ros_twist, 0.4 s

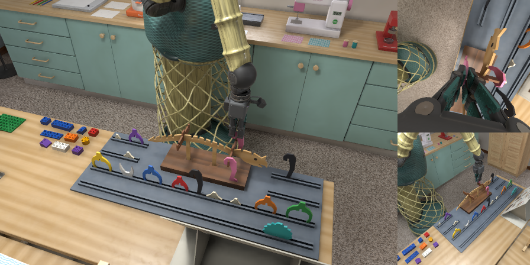R 681 -184 173, 0 0 -100, 71 -70 0, 6. Base. Camera 1408 -691 935, -68 33 -66, 45 89 -1

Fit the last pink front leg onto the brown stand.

twist: {linear: {x: 0.003, y: -0.002, z: -0.009}, angular: {x: 0.02, y: -0.02, z: 0.00}}
gripper: {position: 0.000}
cmd_vel: {linear: {x: 0.000, y: 0.000}, angular: {z: 0.000}}
